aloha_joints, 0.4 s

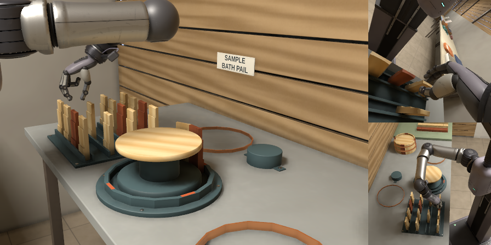R joints 94 45 80 108 -49 -71 -80, 361 -22 143, -5 5 -100, -68 73 7, 20, tips 13 23 104, 20 56 105, 6 55 105, -8 34 55. Torso joints 780. Base. Camera -395 -772 380, 84 46 -29, 48 -88 0
[1.639, 0.786, 1.389, 1.893, -0.858, -1.234, -1.393, 0.25, 0.013, 0.023, 0.104, 0.020, 0.056, 0.105, 0.006, 0.055, 0.105, -0.008, 0.034, 0.055, 0.780, 0.000, 0.000, 0.000]

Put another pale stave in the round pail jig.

[1.593, 0.552, 1.383, 1.724, -0.849, -1.366, -1.602, 0.25, 0.012, 0.023, 0.104, 0.020, 0.056, 0.105, 0.006, 0.055, 0.105, -0.008, 0.034, 0.055, 0.780, 0.000, 0.000, 0.000]
